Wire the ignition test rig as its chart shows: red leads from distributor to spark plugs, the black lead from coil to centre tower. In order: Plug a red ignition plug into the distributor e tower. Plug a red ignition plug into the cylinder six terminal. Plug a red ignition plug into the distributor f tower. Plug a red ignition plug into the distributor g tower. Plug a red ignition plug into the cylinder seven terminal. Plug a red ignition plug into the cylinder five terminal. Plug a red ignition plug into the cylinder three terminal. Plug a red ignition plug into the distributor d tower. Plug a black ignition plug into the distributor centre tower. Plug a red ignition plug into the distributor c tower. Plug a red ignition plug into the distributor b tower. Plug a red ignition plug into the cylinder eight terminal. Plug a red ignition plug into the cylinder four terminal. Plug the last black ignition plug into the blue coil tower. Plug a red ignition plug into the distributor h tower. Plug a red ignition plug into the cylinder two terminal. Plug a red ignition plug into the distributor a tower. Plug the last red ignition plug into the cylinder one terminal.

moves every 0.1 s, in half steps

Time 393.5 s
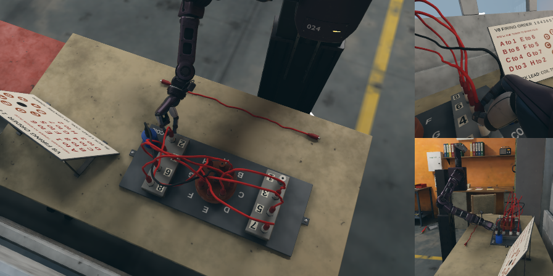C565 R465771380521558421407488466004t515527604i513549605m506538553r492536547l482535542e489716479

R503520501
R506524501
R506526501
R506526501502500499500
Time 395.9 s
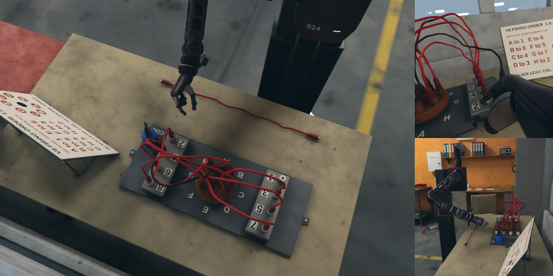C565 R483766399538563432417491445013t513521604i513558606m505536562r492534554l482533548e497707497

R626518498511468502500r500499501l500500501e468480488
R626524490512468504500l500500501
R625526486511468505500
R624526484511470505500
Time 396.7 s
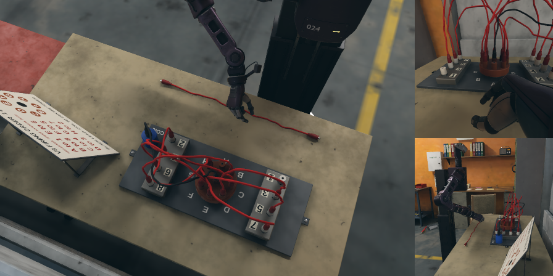C565 R534776397554574461445496417013t513521604i513558606m505537562r492534555l482533550e486714480

R627520478509478506500
R627516478508480504500
R625512479508484504500e567576460
R618510482505490504500
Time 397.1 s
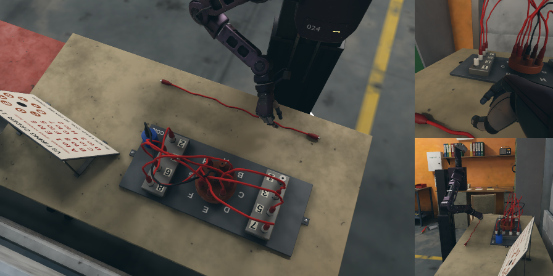C565 R559780393555578472456499410013t513521604i513558606m505537562r492534555l482533550e497729471

R603508484
R579508488
R558506490
R533504495
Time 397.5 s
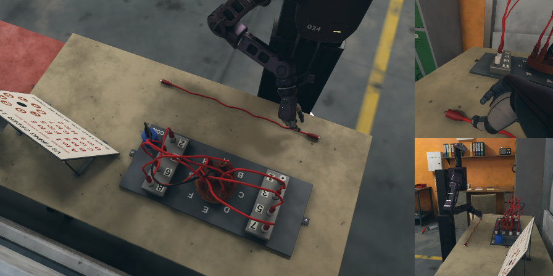C565 R576781391555579474458499409013t513521604i513558606m505537562r492534555l482533550e510738468

hold
hold
hold
hold
R515508490501498502500t500498500i500501499
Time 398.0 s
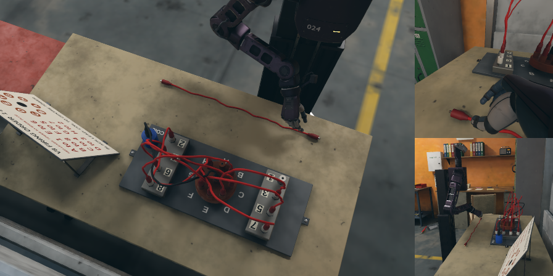C565 R578781391555579474458499409013t513521604i513558606m505537562r492534555l482533550e512739467

R529516483
R540526478503496501500
R542534479i500501500
R534538482
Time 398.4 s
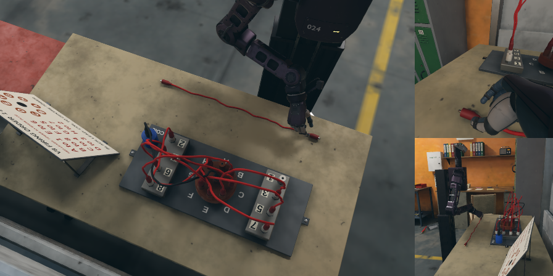C565 R584786388555580476460500408016t513519604i513559605m505537563r492534555l482533550e518743463

R523536487
R513528494
R507518496
R503510498
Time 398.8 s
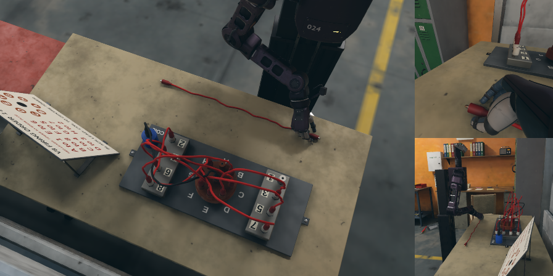C565 R588792387555580476460500408016t513519604i513559605m505537563r492534555l482533550e522744461

hold
hold
hold
Rt500505500i500497500
hold
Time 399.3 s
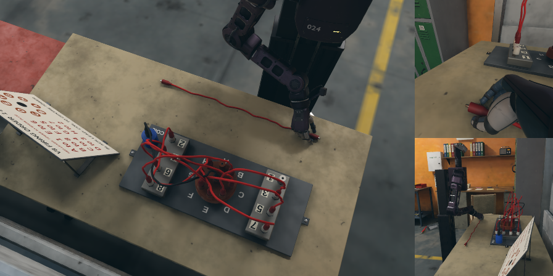C565 R588793387555580476460500408013t513522604i513558605m505537563r492534555l482533550e522744461

Ri500497500
Rt500504500i500497500
Ri500497500
Rt500503500i500497500
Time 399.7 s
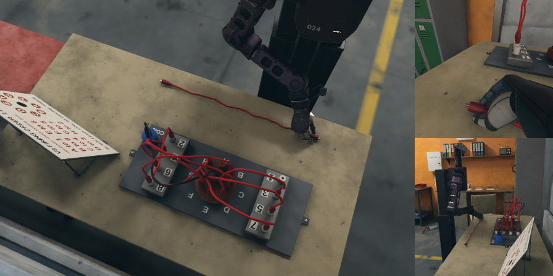C565 R588792387555580476460500408006t513526604i513554605m505537563r492534555l482533550e522744461

Rt500504500i500497500
Rt500499500i499500500
Rt501509497i501491497m500500499r500500499
Rt502519493i503482493m500500497r500500498l501500498
Rt502525489i504476489r500500497
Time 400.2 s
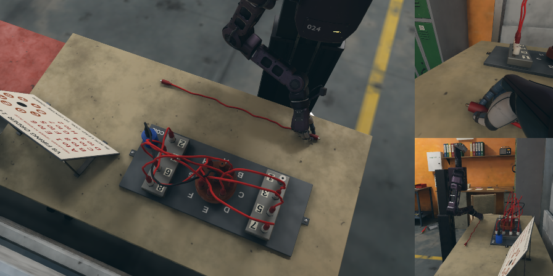C565 R588793387555580476460500408003t513528604i513552605m505537561r492534554l482533548e522744461

Rm500500497
R502496499m500500497r500500498l500500498
R502488499t504523490r500500498
R498474497498496504500m500500497r500500498l500500498
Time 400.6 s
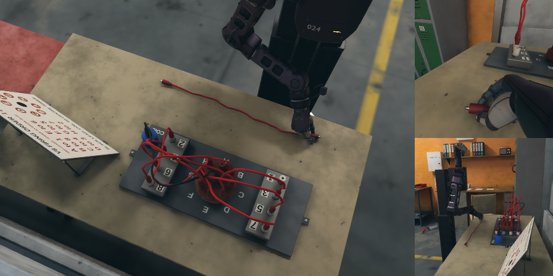C565 R588791387555580476460500408002t510530603i516552605m505537557r492533551l482533546e522744461

R494456494494488513500e482496495
R482444488489480524500t507523490i501477489m500500498r500500498l501501498
R466442482487474531500m500500498r500500498
R450450476484470537500
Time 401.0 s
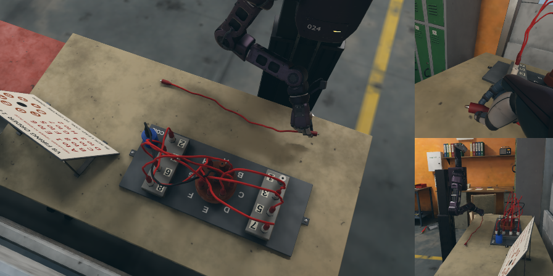C565 R582780384544587477475487404003t512529604i515552605m505537554r492533549l483534544e515743458

R442460471483468540500t507523489m500501498r500501499l500501499
R438468469482466541500
R438472469482466541500
R438476469482468541500t502523490r499501499l499500499
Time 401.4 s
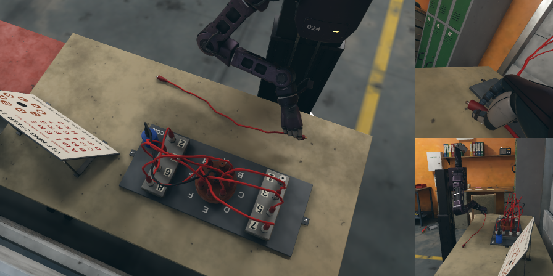C565 R569774378524593473504471404003t516529604i514552605m505538553r492534548l482535543e501738448

R438478469483468543500
R438480469483470543500
R438480469483470543500
R437480470485470542500t500523490r500501499
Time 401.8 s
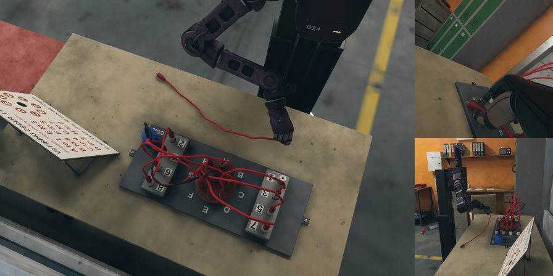C565 R555770371503593463534465413003t516529604i514552605m505538553r491535547l481535543e489729441

R434480470486470543500
R431482469484472544500
R431482469484472544500
R430480470485472546500
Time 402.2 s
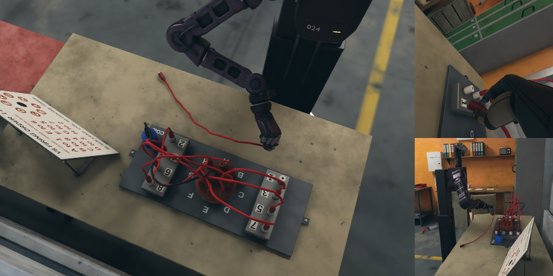C565 R540766364483586452560470426003t516529604i514552605m505538553r491536547l481535543e479718437

R427478470485472546500
R423478472483472547500
R419474472483472547500e462430497
R416472475484474544500e462422494
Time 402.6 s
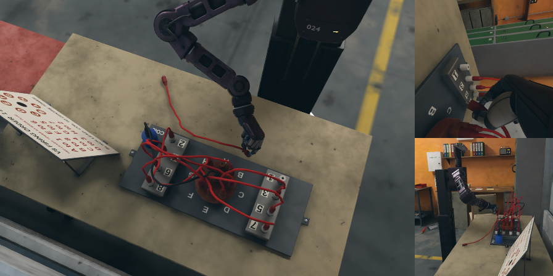C565 R524760358469571437581485443003t516529604i514552605m505538553r491536547l481535543e471706435

R415468477486478541500e468426502
R423470482489482534500e476440514
R440474490492488524500t499523490e484456516
R461484495496494515500e491472511
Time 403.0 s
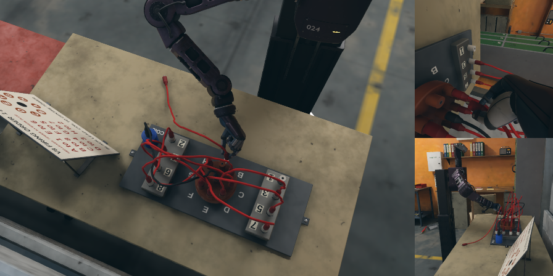C565 R510755354463559428588499453003t516529604i514552605m505538553r491536547l481535543e466693437

R482492498497498507500e496486505
hold
hold
hold
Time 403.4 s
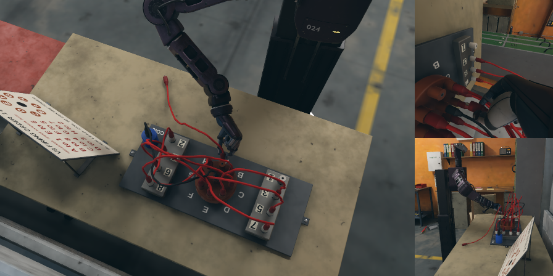C565 R507754354462557427589500454003t514529604i514552605m505538553r491536547l481535543e465691437

hold
hold
R506500501
hold
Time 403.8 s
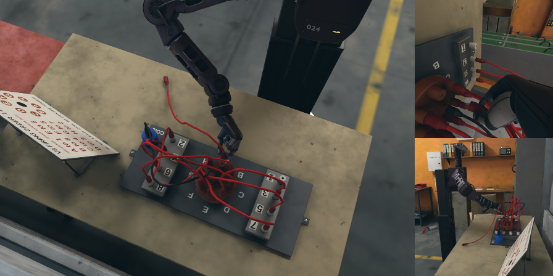C565 R508754354462557427589500454003t514529604i514552605m505538553r491536547l481535543e465692437

hold
hold
hold
hold
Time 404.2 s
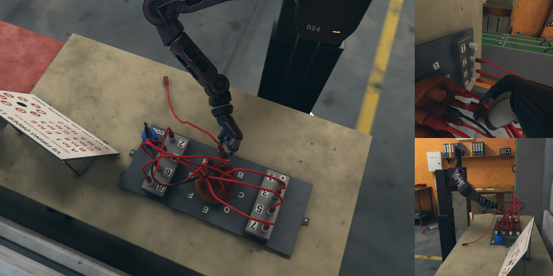C565 R508754354462557427589500454003t513529604i514552605m505538553r491536547l481535543e465692437

hold
hold
hold
Rt502527487i504473486
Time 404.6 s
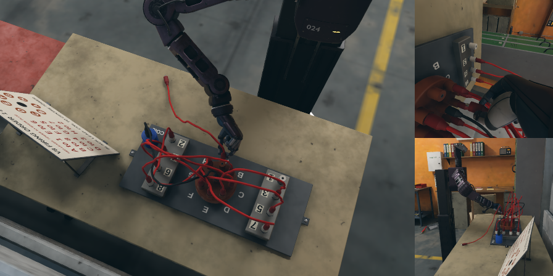C565 R508754354462557427589500454003t513529604i514552605m505538553r491536547l481535543e465692437

Rt503528486
Rt503529486i505471485
hold
hold
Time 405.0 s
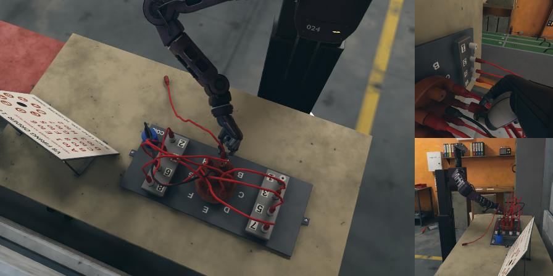C565 R508754354462557427589500454003t512529604i513551605m505538553r491536547l481535543e465692437

hold
hold
hold
hold
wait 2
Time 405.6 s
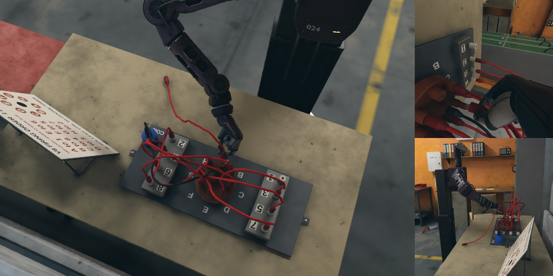C565 R508754354462557427589500454003t513529604i513551605m505538553r491536547l481535543e465692437

hold
hold
hold
hold
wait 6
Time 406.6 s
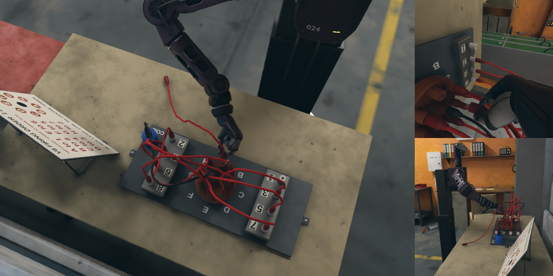C565 R508754354462557427589500454003t513529604i513551605m505538553r491536547l481535543e465692437

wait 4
Rt504530485
hold
hold
hold
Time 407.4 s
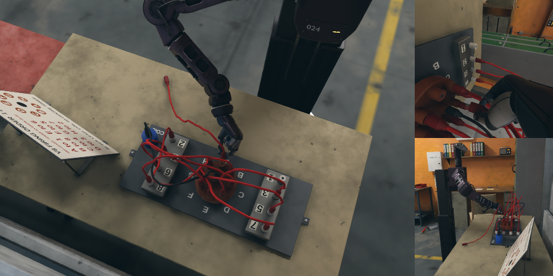C565 R508754354462557427589500454003t513529604i513551605m505538553r491536547l481535543e465692437

hold
hold
hold
hold
hold
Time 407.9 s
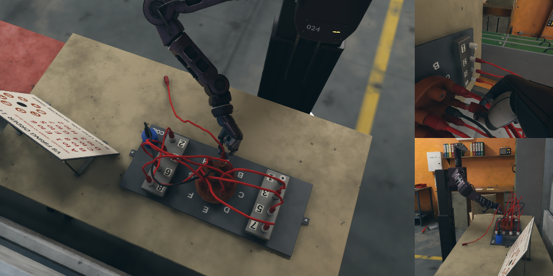C565 R508754354462557427589500454003t513529604i513551605m505538553r491536547l481535543e465692437

hold
hold
hold
hold
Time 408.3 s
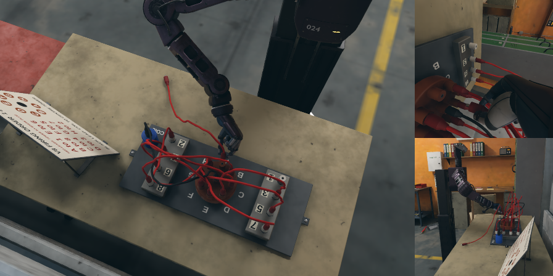C565 R508754354462557427589500454003t513529604i513551605m505538553r491536547l481535543e465692437

hold
hold
hold
hold
hold
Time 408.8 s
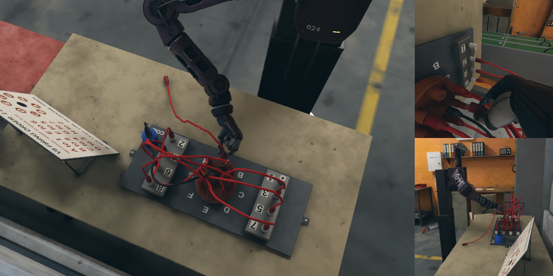C565 R508754354462557427589500454003t513529604i513551605m505538553r491536547l481535543e465692437

hold
hold
hold
hold
hold
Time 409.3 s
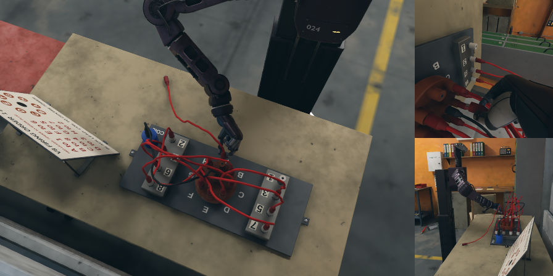C565 R508754354462557427589500454003t513529604i513551605m505538553r491536547l481535543e465692437

hold
hold
hold
hold
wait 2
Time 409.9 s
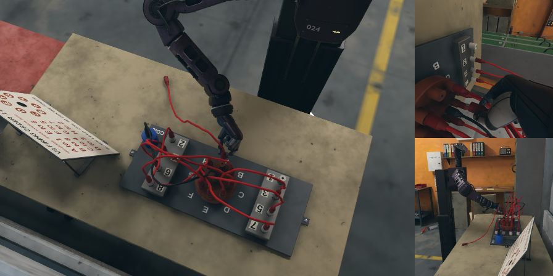C565 R508754354462557427589500454003t513529604i513551605m505538553r491536547l481535543e465692437

hold
hold
hold
hold
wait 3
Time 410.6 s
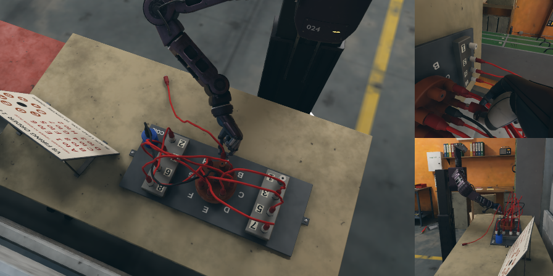C565 R508754354462557427589500454003t513529604i513551605m505538553r491536547l481535543e465692437

hold
hold
hold
hold
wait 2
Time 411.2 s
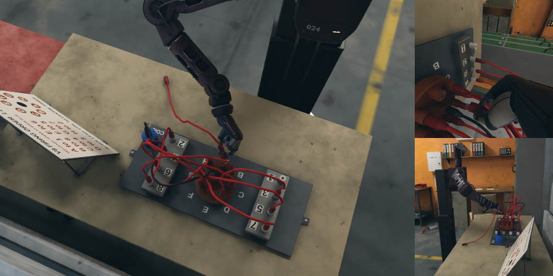C565 R508754354462557427589500454003t513529604i513551605m505538553r491536547l481535543e465692437

hold
hold
hold
hold
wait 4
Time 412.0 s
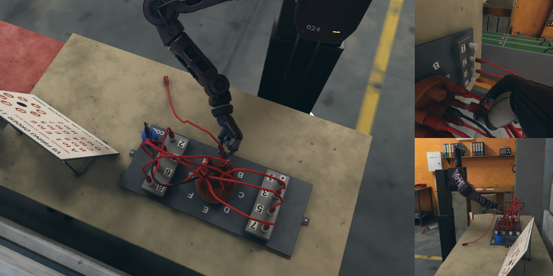C565 R508754354462557427589500454003t513529604i513551605m505538553r491536547l481535543e465692437

hold
hold
hold
hold
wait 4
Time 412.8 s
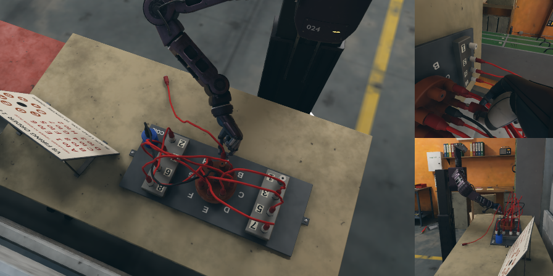C565 R508754354462557427589500454003t513529604i513551605m505538553r491536547l481535543e465692437

hold
hold
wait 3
R503506501503500501500
R503514501507500500500
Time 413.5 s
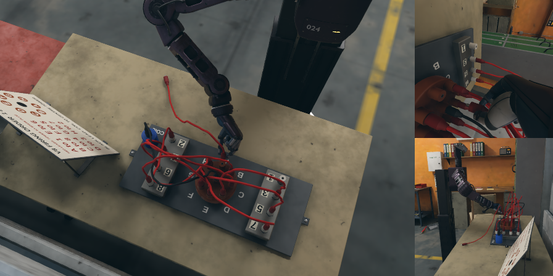C565 R508754354462558428589501454003t513529604i513551605m505538553r491536547l481535543e465692437

R500524500509500499500e502500484
R500532500509500499500e502498477
R500536500507500500500e502500477
R501534502507500500500
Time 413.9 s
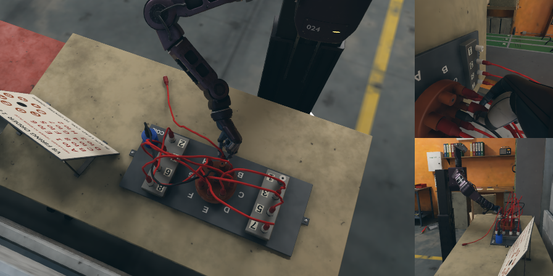C565 R508761354462562431589503454003t513529604i513551605m505538553r491536547l481535543e466692433

R501530502506500501500
R501524502
R503520501
R502514499
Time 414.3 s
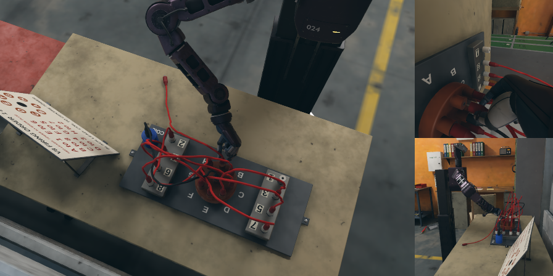C565 R508766355462563433589504454003t513529604i513551605m505538553r491536547l481535543e467694431

hold
R503502501
hold
hold
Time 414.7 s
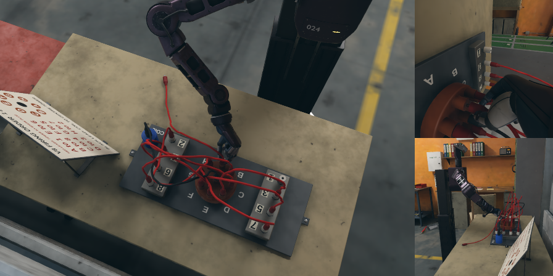C565 R508767355462563433589504454003t513529604i513551605m505538553r491536547l481535543e467695431

hold
hold
hold
R500504500501500497500t504532483i506469483
R498508501501500494500t504533482
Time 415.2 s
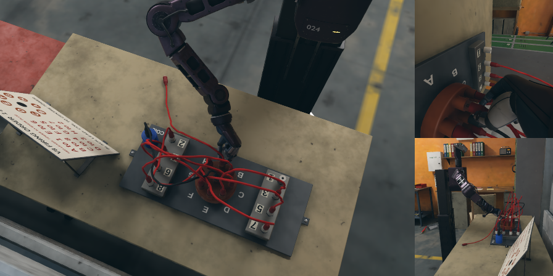C565 R508767355463564433589504454003t512529604i513551605m505538553r491536547l481535543e467695431

R496514501i507469482
R494520502
R491524501
R488528501
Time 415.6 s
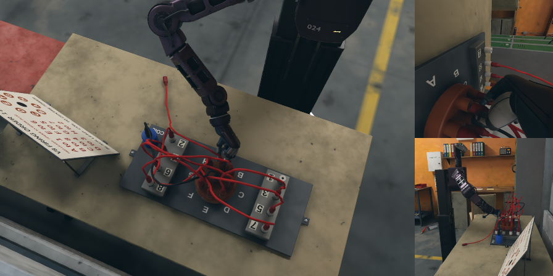C565 R507769355464564432589502455002t509530603i513552605m505538553r491536547l481535543e467696432

R488528501t509531483
R487526499t510531483
hold
hold
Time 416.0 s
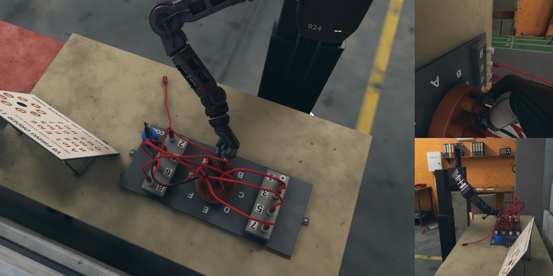C565 R507771355465564432589501455001t505532602i513554605m505538553r491536547l481535543e468698432

hold
hold
hold
R490512499
R489510502
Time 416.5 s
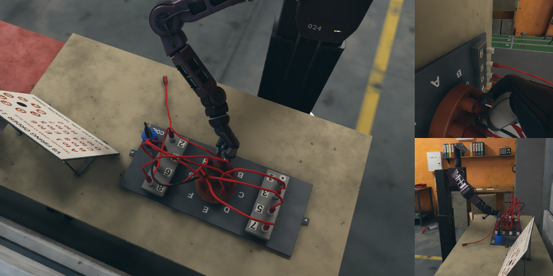C565 R507771355465564432589501455001t505532602i513554605m505538553r491536547l481535543e468698432

R491516501
R491524501
hold
Rt510527486
